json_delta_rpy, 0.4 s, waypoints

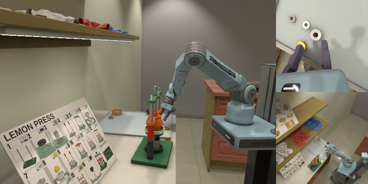R 516 -76 62, 53 25 -81, 42 -91 0, 46. Base. Camera 733 1178 495, -6 -97 -22, -100 6 1

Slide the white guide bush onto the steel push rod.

{"arm": {"position": {"x": 22.8, "y": 11.1, "z": -24.0}, "grip": 0.60}}
